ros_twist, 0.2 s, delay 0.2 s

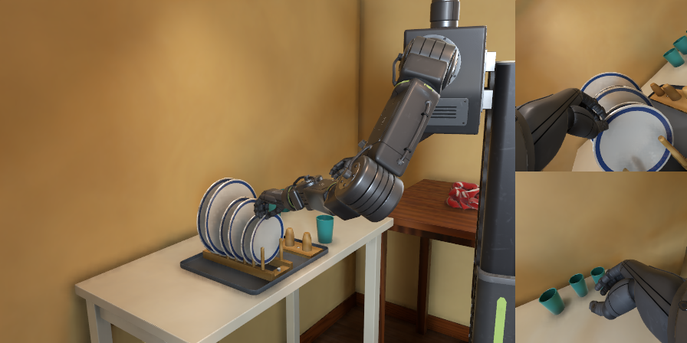R 421 -449 962, 67 46 -57, 57 -82 0, 18, tips 12 24 104, 18 55 105, 4 55 105, -11 55 102, -23 57 92. L 470 110 974, 48 -20 -85, -77 36 -52, 0, tips 12 -39 103, 19 -50 104, 3 -47 105, -10 -43 100, -23 -47 91. Base. Camera 12 1254 1386, 38 -90 -23, -92 -38 -3

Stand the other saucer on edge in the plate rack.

right_twist: {linear: {x: 0.000, y: 0.000, z: 0.000}, angular: {x: 0.00, y: 0.00, z: 0.00}}
right_gripper: {position: 0.018}
right_thumb: {thumb_x: 0.000, thumb_y: 0.000, thumb_z: 0.000}
right_index: {index_x: 0.000, index_y: 0.000, index_z: 0.000}
right_middle: {middle_x: 0.000, middle_y: 0.000, middle_z: 0.000}
right_ring: {ring_x: 0.000, ring_y: 0.000, ring_z: 0.000}
right_little: {little_x: 0.000, little_y: 0.000, little_z: 0.000}
left_twist: {linear: {x: 0.001, y: -0.002, z: 0.000}, angular: {x: 0.00, y: 0.00, z: 0.00}}
left_gripper: {position: 0.000}
left_thumb: {thumb_x: -0.005, thumb_y: 0.035, thumb_z: 0.030}
left_index: {index_x: 0.003, index_y: -0.017, index_z: 0.008}
left_middle: {middle_x: -0.002, middle_y: -0.019, middle_z: 0.014}
left_ring: {ring_x: 0.000, ring_y: 0.000, ring_z: 0.000}
left_little: {little_x: 0.000, little_y: 0.000, little_z: 0.000}
cmd_vel: {linear: {x: 0.000, y: 0.000}, angular: {z: 0.00}}
